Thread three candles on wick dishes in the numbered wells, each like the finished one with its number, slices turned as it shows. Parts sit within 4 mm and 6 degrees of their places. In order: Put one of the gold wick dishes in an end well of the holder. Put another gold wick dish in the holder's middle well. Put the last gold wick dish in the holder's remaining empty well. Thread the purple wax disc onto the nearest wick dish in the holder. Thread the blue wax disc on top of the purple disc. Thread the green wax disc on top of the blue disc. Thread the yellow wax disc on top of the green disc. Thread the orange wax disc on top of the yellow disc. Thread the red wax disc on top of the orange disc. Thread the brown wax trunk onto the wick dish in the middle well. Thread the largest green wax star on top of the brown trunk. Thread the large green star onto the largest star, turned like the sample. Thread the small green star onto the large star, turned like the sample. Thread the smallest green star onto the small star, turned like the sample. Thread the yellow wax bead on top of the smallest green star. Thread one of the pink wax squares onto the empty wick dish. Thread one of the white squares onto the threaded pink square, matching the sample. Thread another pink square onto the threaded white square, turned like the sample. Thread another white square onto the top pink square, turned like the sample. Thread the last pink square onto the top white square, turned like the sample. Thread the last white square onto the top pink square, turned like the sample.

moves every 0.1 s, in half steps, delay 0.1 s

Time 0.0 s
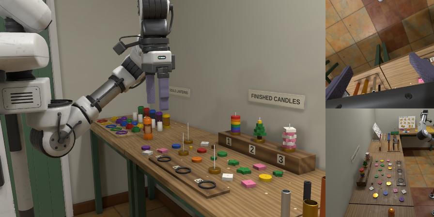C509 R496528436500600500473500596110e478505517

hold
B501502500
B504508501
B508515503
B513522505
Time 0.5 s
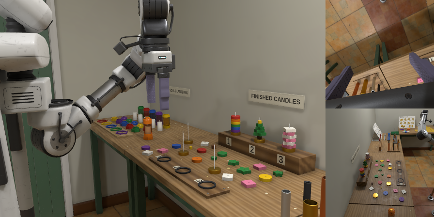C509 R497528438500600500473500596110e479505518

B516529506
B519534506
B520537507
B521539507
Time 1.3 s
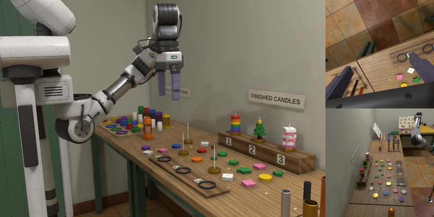C509 R505528480500600500469501595110e484505560

B514525505
B510519504
B507512502
hold
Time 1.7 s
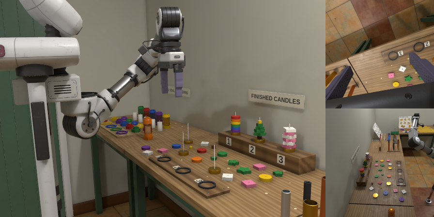C509 R507528491500600499467501595110e485505571

hold
hold
hold
hold
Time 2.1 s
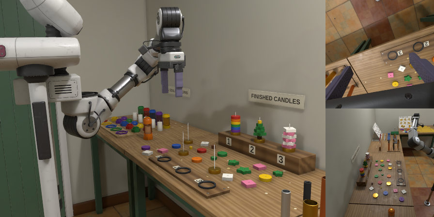C509 R507528491500600500468500595110e485505571

hold
hold
R503508520500492500500
R507518545499480503462
R510530574499464505500
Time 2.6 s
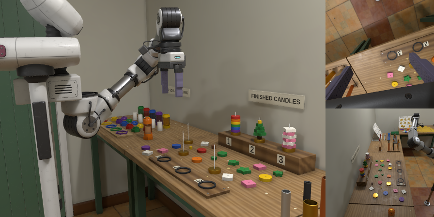C509 R508529494500600500463500593110e483507575

R512538596497450507500
R514544611495434508500
R514544615494422506500
R515544613494416506500e404522570
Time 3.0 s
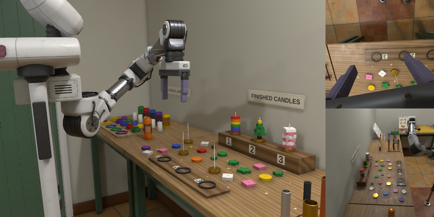C509 R510538515496600495428500570078e468514593

R515542608491414505500e403520559
R514540604490414504500e405522551
R515540601489414502500e407518540
R514540599491414501500
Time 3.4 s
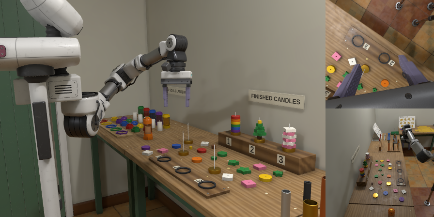C509 R514547539498599486401500512072e447519604

R513538598492414498500
R514538597491414496500
R514538597491414494500
R514538599493414493500
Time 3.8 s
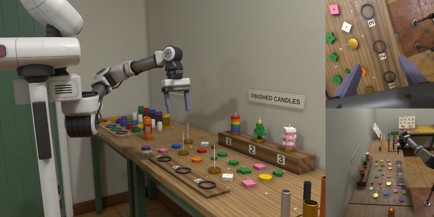C509 R517555560511598481414500449072e429522608

R513538602493414493500
R514540604495412491500
R515542608496412490500
R514544615498416489500
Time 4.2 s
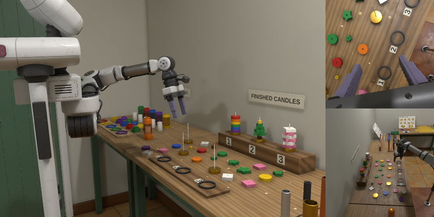C509 R520564583527596489463500407072e415523608

R514546618501420490500e474520504
R513544614502430492500e491528508
R515540601502444492500
R512530577501462495500
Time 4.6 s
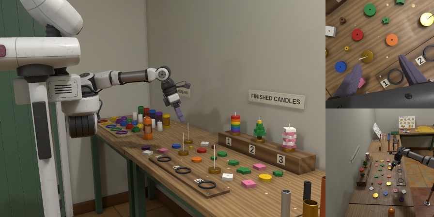C509 R522574608535594506519500402072e412527609

R506520552503478498500
R504510526502490499500
hold
hold
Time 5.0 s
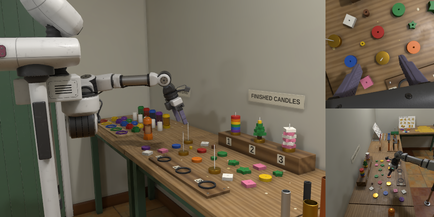C509 R524577617535593512533499406072e412528609

hold
hold
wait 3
R502518499
R503538501
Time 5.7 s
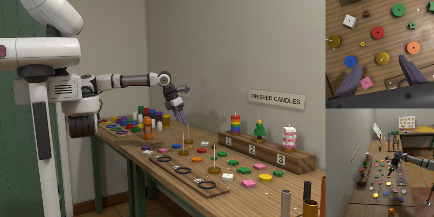C509 R524577617536593512533500406072e412527609

R503564501
R501586502
R502600503
R502606503
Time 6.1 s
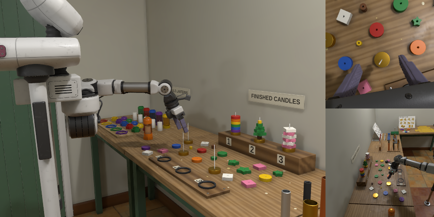C509 R524593617535593512533500406072e413536611

R500598500503500501500
R500580500
R500556500500500500500
R500536500
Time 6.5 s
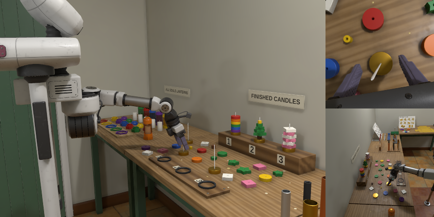C509 R525613618535593513533501406072e415544613

R500518500
R500504500
hold
R500498500500500500473
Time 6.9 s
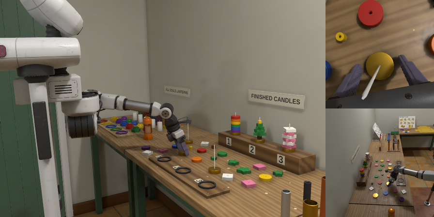C509 R524616618535593512533500406072e415545613

R500500500
hold
hold
hold
hold
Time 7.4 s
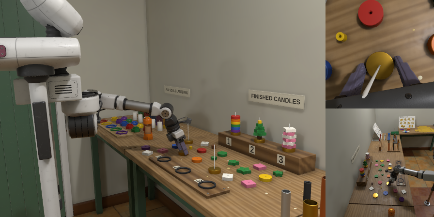C509 R524616618535593512533500406051e415545613

hold
R500500500500500500494
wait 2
R499478498
R496454493
R482436471
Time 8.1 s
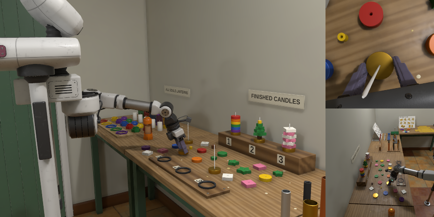C509 R524611617535593512533500406050e414543612

R466432444
R453446423
R449466416
R460484431
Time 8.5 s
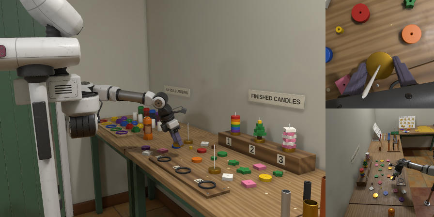C509 R515600602535593513533500406050e406534609

R474494453
R485498476
hold
R500500500
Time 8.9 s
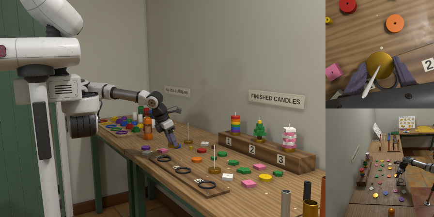C509 R511599596535593512533500406050e403532608

hold
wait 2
R483512492
R466524486
R455530483
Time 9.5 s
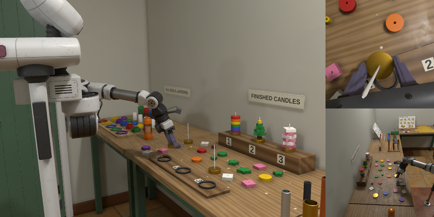C509 R509601595535593512533500406050e400533608

R455532483
R467534488
R481532493
R492526495
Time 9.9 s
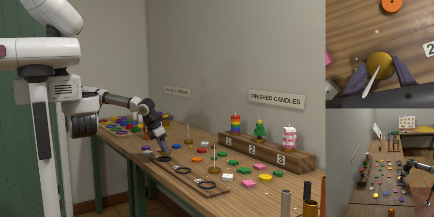C509 R501608592535593512533500406050e394536606

R497518499
R500514500
R500512500500500500514
R500506500
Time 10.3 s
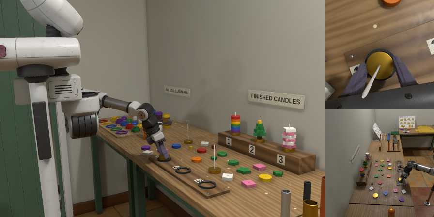C509 R500612591535593512533500406050e394538607

hold
hold
R500500500
hold
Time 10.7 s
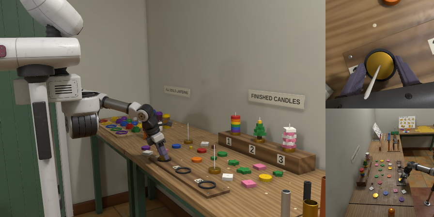C509 R500613591535593512533500406064e394538607

hold
hold
R500478500500500500508
R500452500
R501422502500498500500
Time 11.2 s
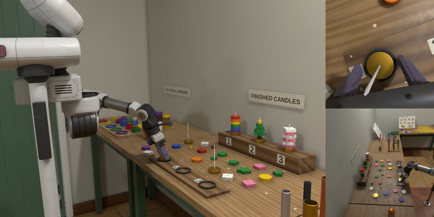C509 R500609591535593512533500406072e393536606

R505406509
R517416536500496500500
R531438570500496500500
R545464597500496500500
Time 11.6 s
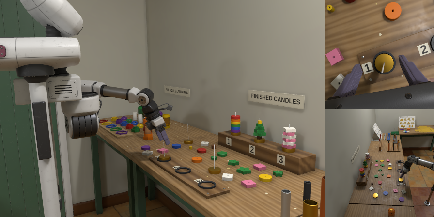C509 R503592597535593513535500406072e394528604

R552480611500494500500
R553488618500494500500
R553490618500494500500
R553488618502494499500
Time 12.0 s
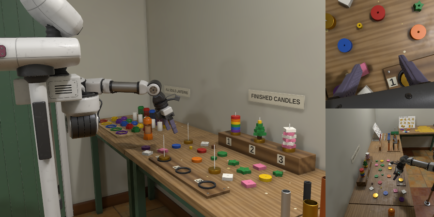C509 R514587621534593514539499408072e405531608

R553490618502494499500
R553492618502494499500
R553492618502494499500
R550494612503494501500
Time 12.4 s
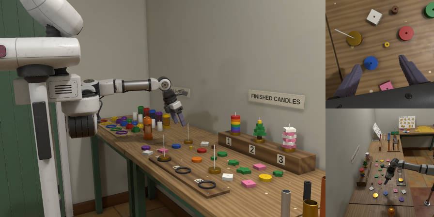C509 R525584646534593515542499409072e421535612

R546498603
R536502579502496499500
R524502551
R511500526
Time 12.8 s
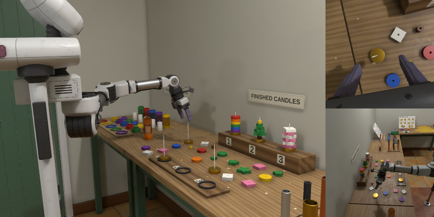C509 R534584665534593516545499411072e437538612

R504500510
hold
R500502500
hold
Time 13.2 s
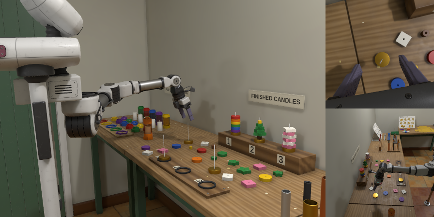C509 R535584668534593517545500411072e438538612

hold
hold
R499500503
hold
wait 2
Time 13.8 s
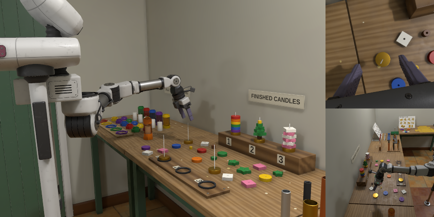C509 R535584668534593517545500411072e438538612

R500522500
R499546503
R499578505
R499598503
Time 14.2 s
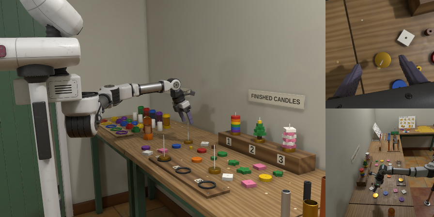C509 R535593668534593517545500411072e437543612

R500606500
R500596500
R500572500
R500544500
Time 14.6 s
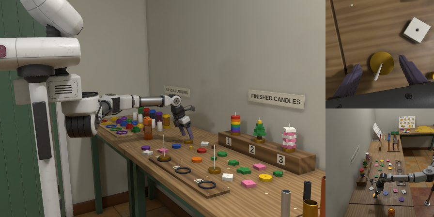C509 R535613669534593517545500411072e437552613

R500520500
R500506500
hold
R500500500500500500472
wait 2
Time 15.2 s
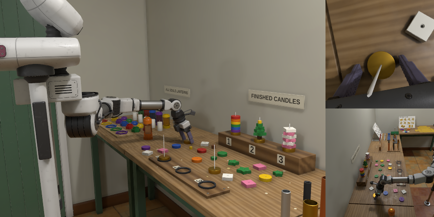C509 R535616669534593517545500411072e437554613

hold
hold
hold
hold
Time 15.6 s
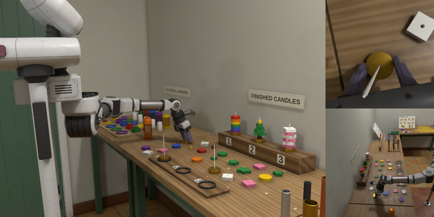C509 R535616669534593517545500411050e437554613

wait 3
R500478500
R499456494
R497444464500498500500
R495446430
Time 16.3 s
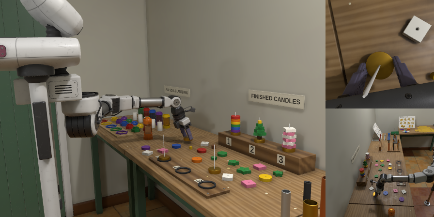C509 R534609665534593517546500411050e435549613

R494462403500498500500
R495480384500496500500
R494490375
R495492372498496501500e472474496
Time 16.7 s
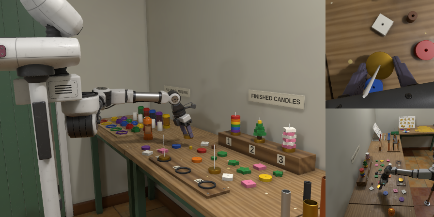C509 R534603645534592519548500412050e427543613

R495494372498494501500
R493492373498494501500
R493492373500494500500
R495492372500496500500
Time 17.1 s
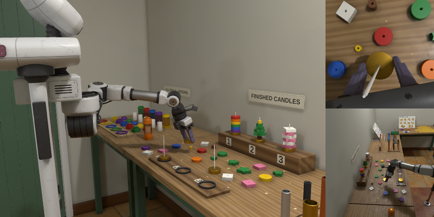C509 R532601614532592520552500414050e423535612

R496492374498496501500
R494492375498494501500
R494494375
R494494375500496500500
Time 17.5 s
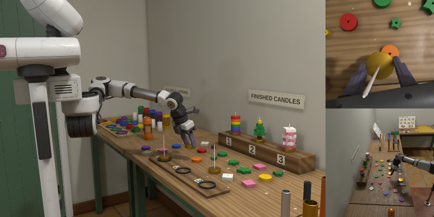C509 R531600590532593521554500416050e428530611

R495496381500496500500
R496498394
R496500420
R497500445498498501500
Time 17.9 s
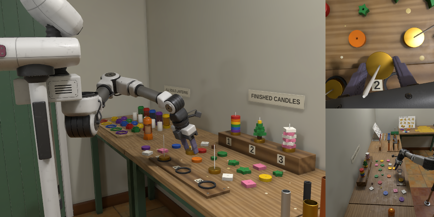C509 R529599564531593521556500417050e443526608

R498500473
R500500493500500500500
hold
R500498500
R496500498
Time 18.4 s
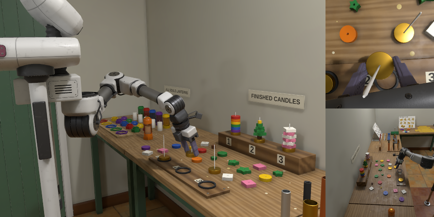C509 R529599561531593521557500418050e445525607

R485512491
R471524480
R462530472
R461534470
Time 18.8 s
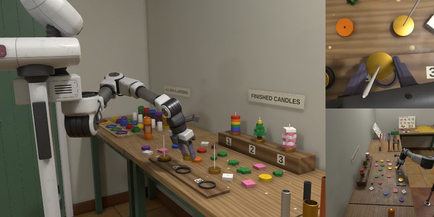C509 R524604557531593521557500418050e445526607

R470534478
R484532489
R492526495
R497518499
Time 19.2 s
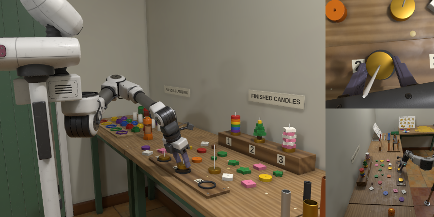C509 R519610554531593521557500418050e446529608

R500514500
R500512500500500500514
R500506500
hold
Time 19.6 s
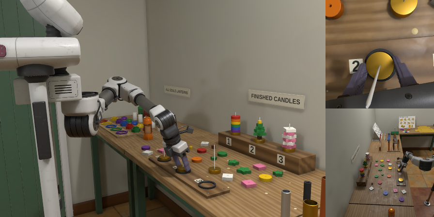C509 R519613554531593521557500418052e447531608

hold
hold
hold
R502478499500500500508
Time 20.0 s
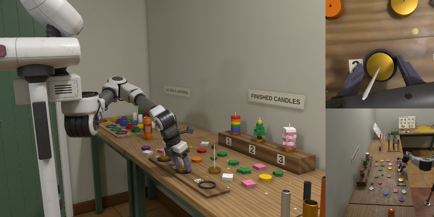C509 R519613554531593521557500418064e447531608

R507452500500504500500
R529428501500520500500
R556416503500538500500
R577422503500552500500
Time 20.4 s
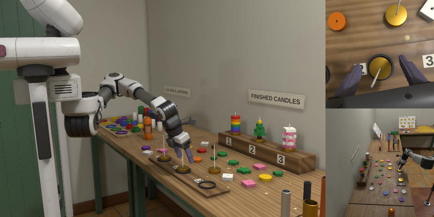C509 R526599554533593517544500410072e444525607

R586432503500558500500
R593442502500556500500
R593452502500552500500
R577470503500538500500
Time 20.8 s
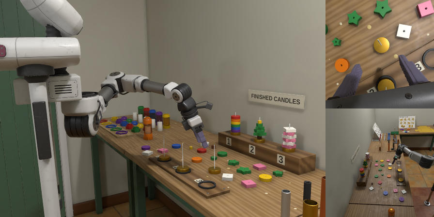C509 R545586555537593502504500400072e450526606

R553486503499522498500
R526496500
hold
R500500500
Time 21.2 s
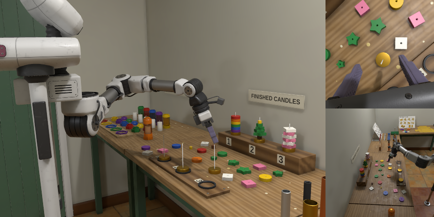C509 R552584555538593498495500400072e454528605

hold
R500504500
R500522500
R500546500
R500576500
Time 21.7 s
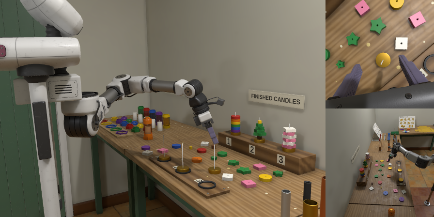C509 R552586555538593498495500400072e454529605

R498598501
R497604499
R499596498
R500570500
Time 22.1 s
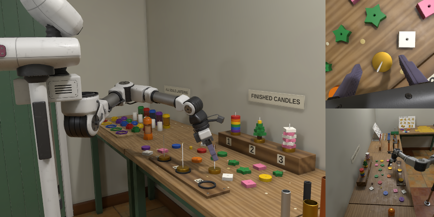C509 R552608555538593498495500400072e457540607

R500544500
R500520500
R500506500
hold
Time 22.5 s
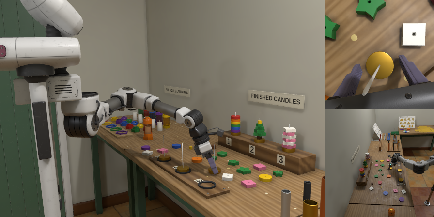C509 R552616555538593498495500400072e458543607

R500500500501500502472
hold
R500500500500500500500
hold
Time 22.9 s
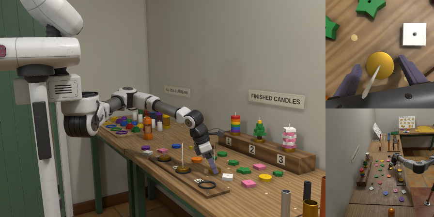C509 R552616555537593498495500400072e458543607

hold
hold
hold
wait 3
R500480500
